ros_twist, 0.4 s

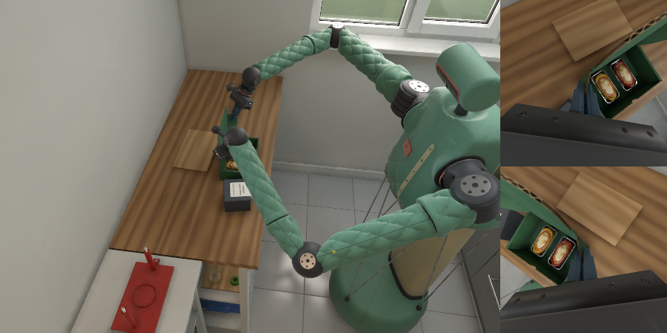R 777 -474 171, 44 25 -86, 51 -86 0, 3. L 839 -229 169, 26 -43 -86, -85 -52 0, 3. Base. Camera 836 855 1274, -7 -67 -73, -99 10 0

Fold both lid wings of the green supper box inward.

right_twist: {linear: {x: -0.016, y: 0.025, z: -0.003}, angular: {x: -0.01, y: -0.04, z: -0.70}}
right_gripper: {position: 0.005}
left_twist: {linear: {x: -0.021, y: -0.011, z: -0.001}, angular: {x: -0.01, y: -0.04, z: 0.70}}
left_gripper: {position: 0.005}
cmd_vel: {linear: {x: 0.000, y: 0.000}, angular: {z: 0.000}}
